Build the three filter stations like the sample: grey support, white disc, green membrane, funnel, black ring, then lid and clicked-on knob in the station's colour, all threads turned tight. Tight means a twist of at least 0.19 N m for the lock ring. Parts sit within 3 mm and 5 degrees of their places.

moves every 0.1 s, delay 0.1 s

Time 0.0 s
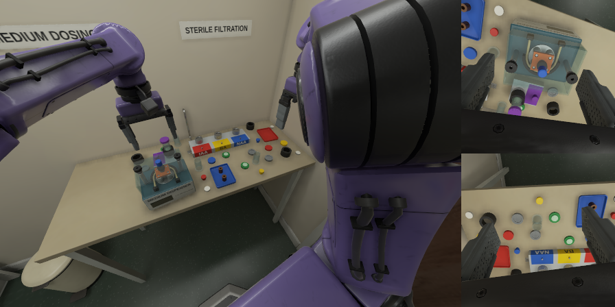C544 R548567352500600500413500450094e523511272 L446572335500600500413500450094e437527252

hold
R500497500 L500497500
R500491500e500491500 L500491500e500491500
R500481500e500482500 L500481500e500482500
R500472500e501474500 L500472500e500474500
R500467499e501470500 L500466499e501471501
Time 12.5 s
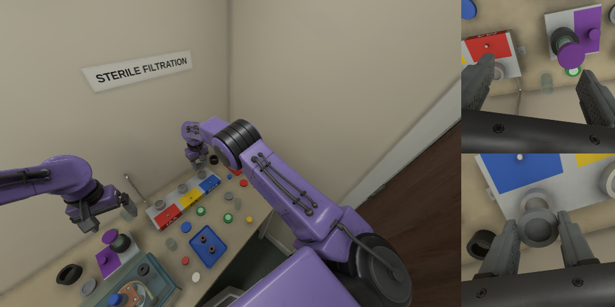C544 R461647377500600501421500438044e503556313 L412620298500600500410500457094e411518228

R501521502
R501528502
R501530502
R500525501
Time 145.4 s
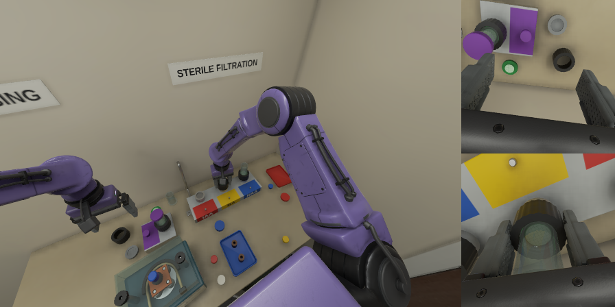C544 R491659358500600500404500472055e527539319 L412620298500600500410500457094e411519228

R500500500500543501500
R500500500500557501500
R500500500500556501500
R500500500500540500500
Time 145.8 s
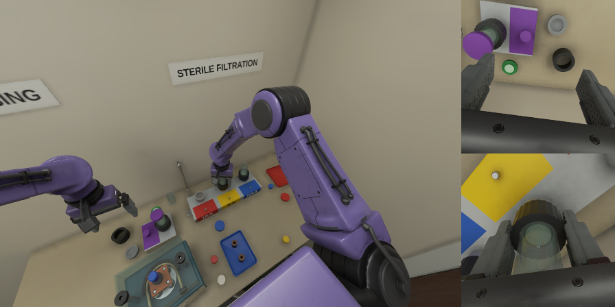C544 R490659358500600500401500514055e523539317 L412620298500600500410500457094e411519228

hold
hold
hold
hold
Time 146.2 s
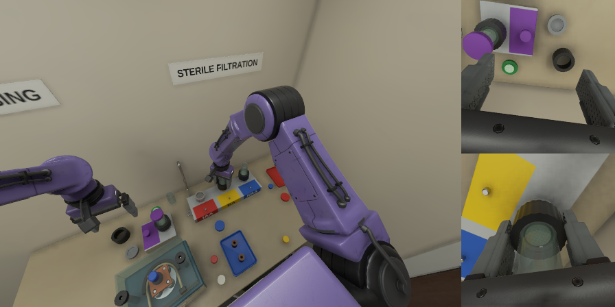C544 R490659358500600500408500538055e520538315 L412620298500600500410500457094e411519228

hold
R501500500500502500513
hold
hold
hold
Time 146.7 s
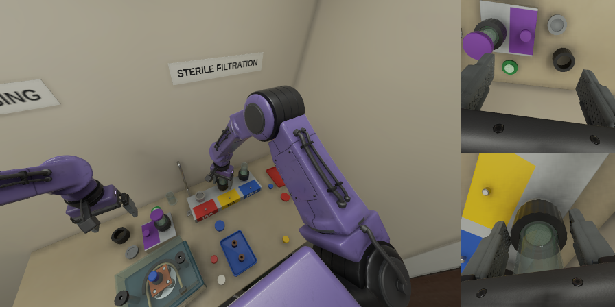C544 R491659358500600500408500539068e520538315 L412620298500600500410500457094e411519228

hold
hold
R500488500
R501474501
R503454502500499500500
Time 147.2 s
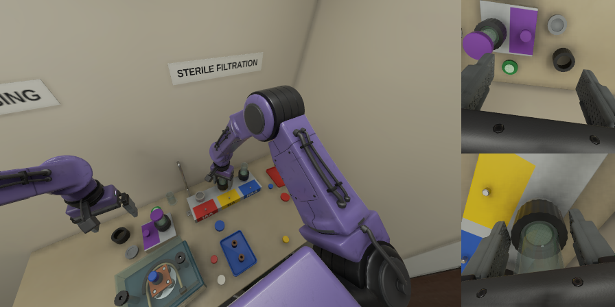C544 R491659358500600500408500540068e520538315 L412620298500600500410500457094e411519228

R507440503
R515432507500497500500
R525434512500496500496
R540449519500493500500e542477493
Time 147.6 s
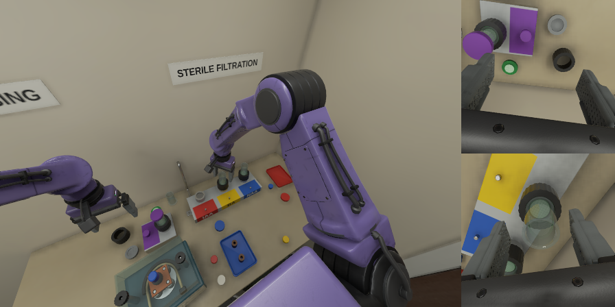C544 R492642360500600500408500539068e525529309 L412620298500600500410500457094e411519228

R555466526500491500500
R566482528499489500500
R572492527499489500500
R575498523500488500500
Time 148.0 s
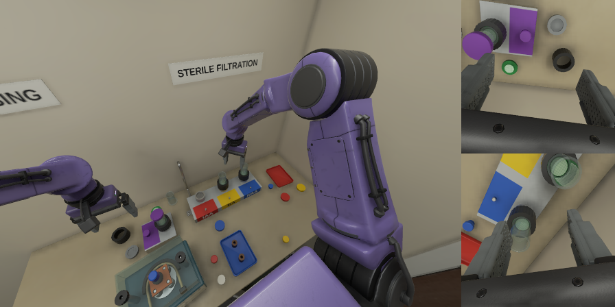C544 R504629365499600500405499533064e538522308 L412620298500600500410500457094e411519229

R576501519500488499500
R576508514500488499500
R575515510500489499500
R574524506500489499500
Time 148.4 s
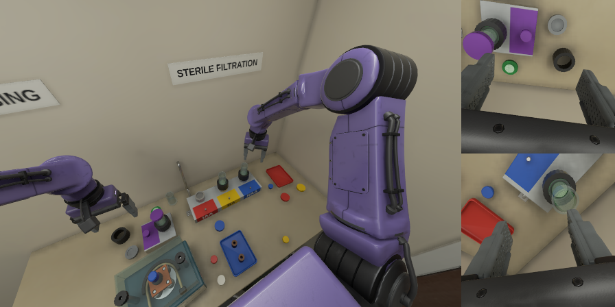C544 R526628372499600500402499520064e553523310 L412620298500600500410500457094e411519228

R573529502500489500500e545515505
R572532497500489500500e546517503
R571533493501489500500e546518501
R571534489501489499500e543518498
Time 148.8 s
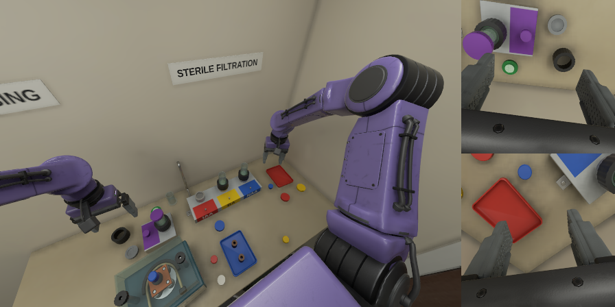C544 R552636374499600499400499507064e567527312 L412620298500600500410500457094e411519228

R569534486501490499500
R567537483500490499500
R563542482500490499500
R557549481500491499500
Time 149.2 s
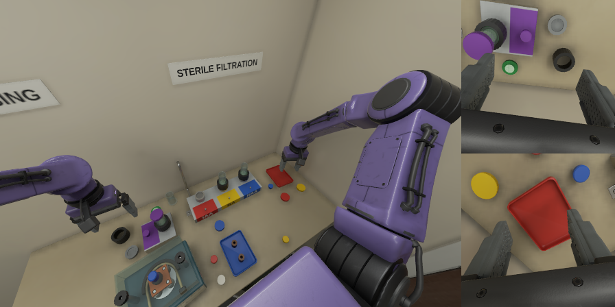C544 R574647370499600500400499495064e580533311 L412620298500600500410500457094e411519228

R550553481500492500500
R536549485
R523540490500497500500
R511526495
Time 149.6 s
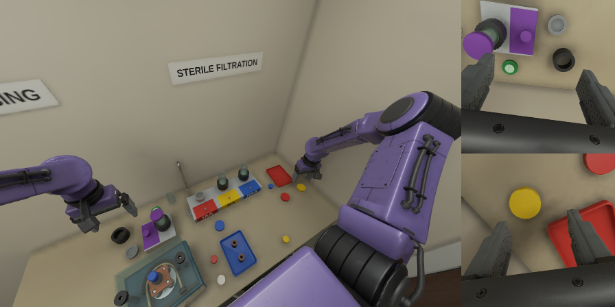C544 R590662365499600499401499486064e590542312 L412620298500600500410500457094e411519228

hold
hold
hold
hold
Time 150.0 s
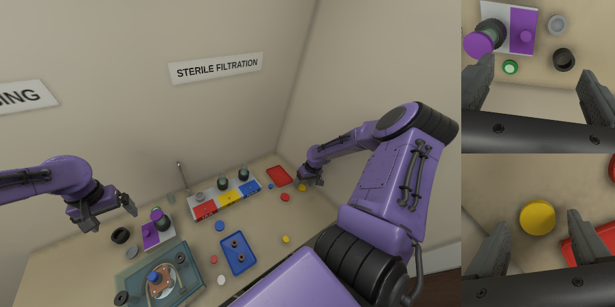C544 R593669363499600499401499485064e592547313 L412620298500600500410500457094e411519228

hold
R500507500e503506501
R500514500e504511503
R500517500
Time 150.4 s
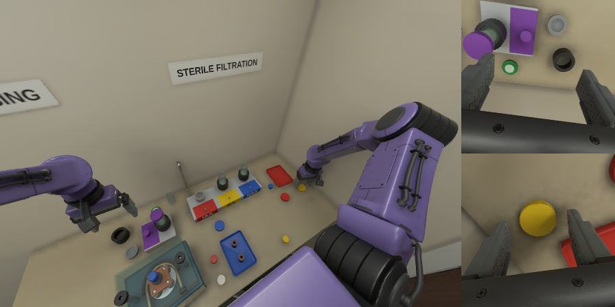C544 R593670363499600499401499485064e592547313 L412620298500600500410500457094e411519228

R500514500
R500509500
hold
hold
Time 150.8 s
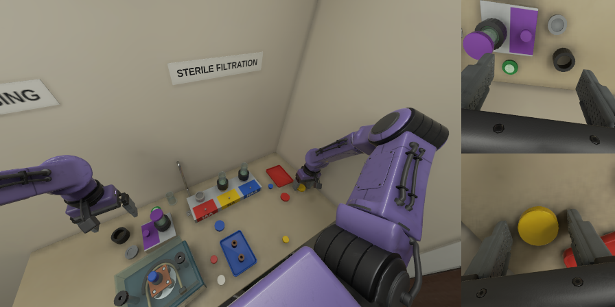C544 R593674363499600499401499485064e593551314 L412620298500600500410500457094e411519228

R500500500500499500475
hold
hold
hold
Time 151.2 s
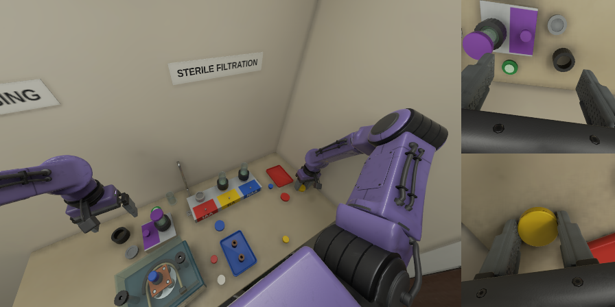C544 R593674363499600499401499485043e593551315 L412620298500600500410500457094e411519228

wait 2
R494487499
R488472499500499500500
R476455497500497500500
R465445493500495499500
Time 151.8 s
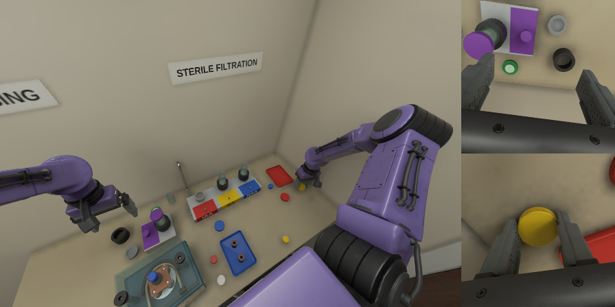C544 R591670363499600500401499484043e592549314 L412620298500600500410500457094e411519228

R452446489500493500500e476454483
R443452484500492500500e473457483
R436463480499491500500e472464486
R432471476499490500500
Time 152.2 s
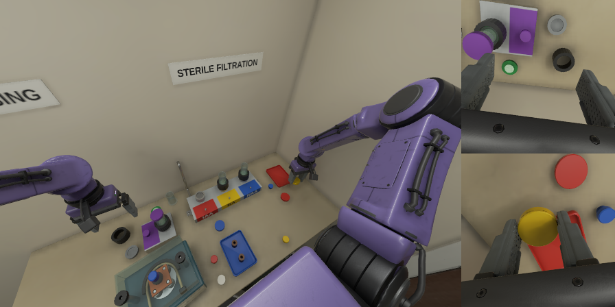C544 R577654361500600500403500477043e585535309 L412620298500600500410500457094e411519229

R429477473499489500500
R427479472500489500500
R426479472500489501500
R425480473500489501500
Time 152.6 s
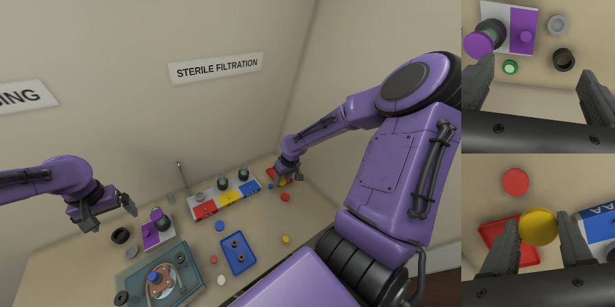C544 R555646353500600500406500466043e574525306 L412620298500600500410500457094e411519228

R425480476499489501500e467485493
R424480481499489501500e467489496
R423480488499489501500e468493499
R422480495499489501500e466498503
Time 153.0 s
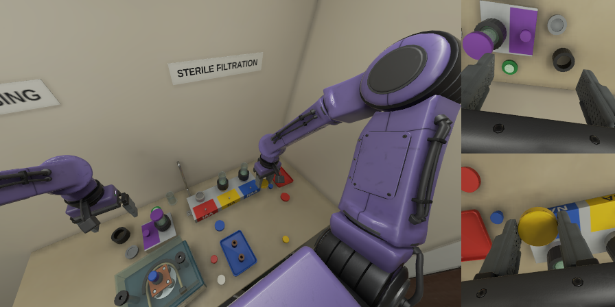C544 R535641347500600500410500457043e563519303 L412620298500600500410500457094e411519228

R422480505500489501500e466503508
R423480515500489501500e466508513
R426479525500489501500e467513517
R431480532500490501500e468518520
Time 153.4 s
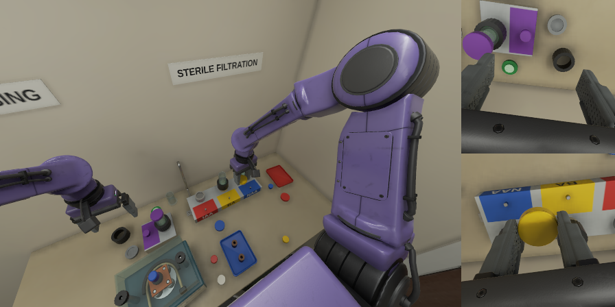C544 R509634348500600500416500446043e552519305 L412620298500600500410500457094e411519228

R444483532500491501500
R459487527500494501500
R476492517500496501500
hold
